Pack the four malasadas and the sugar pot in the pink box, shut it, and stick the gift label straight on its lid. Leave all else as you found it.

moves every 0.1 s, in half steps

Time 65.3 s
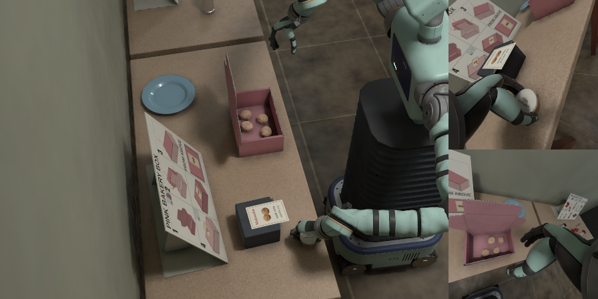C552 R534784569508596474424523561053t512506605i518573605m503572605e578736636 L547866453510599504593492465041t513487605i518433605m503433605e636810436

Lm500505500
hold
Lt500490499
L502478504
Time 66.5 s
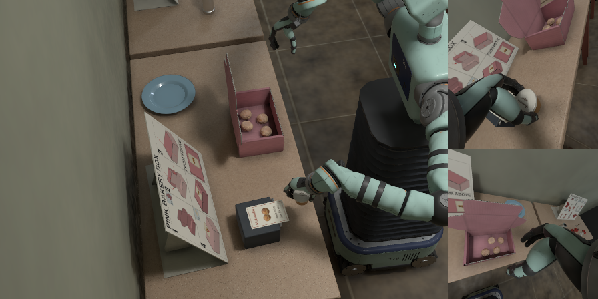C552 R534784569508596474424523561053t512506605i518573605m503572605e578736636 L542846479511599504590491457040t512487605i518434605m503435605e624804438

L459480594506506503500
L456482596504506500500
L456484596504504500500
L457484594504504502500
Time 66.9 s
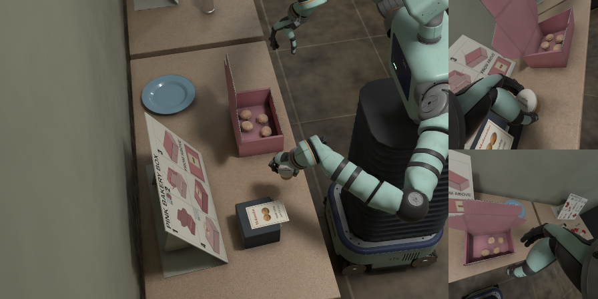C552 R534784569508596474424523561053t512506605i518573605m503572605e578736636 L532843500511599506588493454040t512487605i518434605m503435605e607810445

L457484594t502490499
L458484596502504502500
L460486597e429514565
L460492597500502504500e433514570
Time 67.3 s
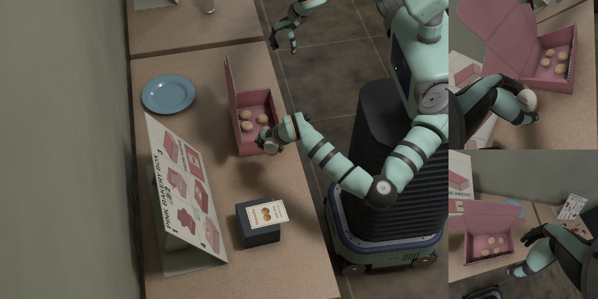C552 R534784569508596474424523561053t512506605i518573605m503572605e578736636 L522840521511599507587494451040t514487605i518434605m503435605e590812458

L462500597e438512574
L465518593498500504500
L468544581498500504500
L474564562496500502500
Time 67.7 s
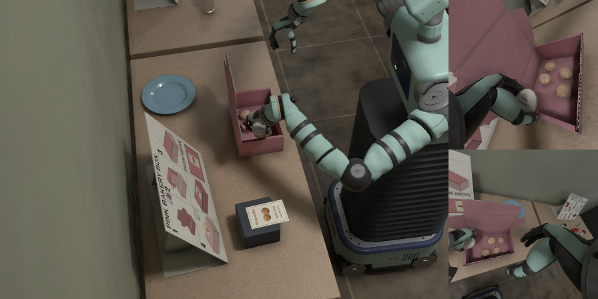C552 R534784570508596474424523561053t512506605i518573605m503572605e578736636 L513845542510599505587494450040t514487605i518434605m503435605e578815474

L482570540496500502500t500490498i499508499
L488566523498500502500
L493554509
L498546502
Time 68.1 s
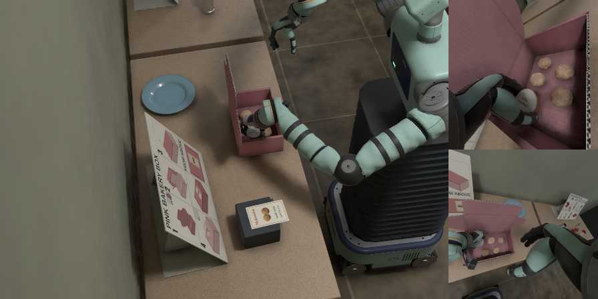C552 R534784570508596474424523561053t512506605i518573605m503572605e578736636 L509859548510599503586493450040t514487604i517434605m503435605e576822482

L500540500
L502528498
L502510500
hold
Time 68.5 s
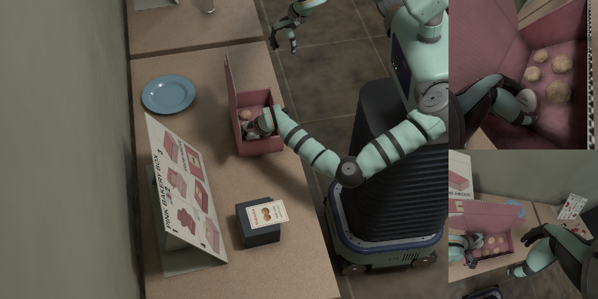C552 R534784570508596474424523561053t512506605i518573605m503572605e578736636 L509866548509600503586493450040t514487604i517434605m503435605e578825483

L502496500t499490499
hold
hold
hold
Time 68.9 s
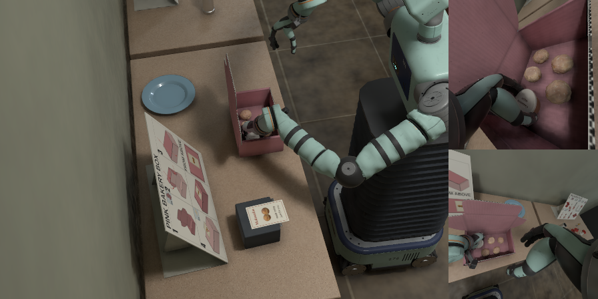C552 R534784570508596474424523561053t512506605i518573605m503572605e578736636 L509866548509600503587493450040t512487604i517434605m503435605e578825483

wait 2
Rt500497500i500503500m500504500 Lt500495500i500504500m500502500
Lt501500500i500500501m500501500
L502498500t500501500i500499500m500499500
Lt500501500i500499500m500498500
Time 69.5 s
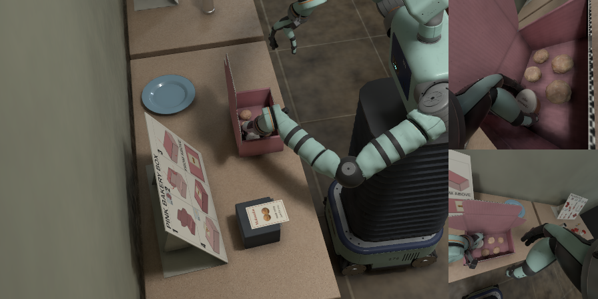C552 R534784570508596474424523561059t512504605i518575605m503575605e578736636 L509866548509600503587493450043t513489604i518433606m503434605e578825483

Lt500502500i500498500m500497500
Lt500502500i500497500m500497500
L502496500t500508500i500492500m500492500
Lt500507500
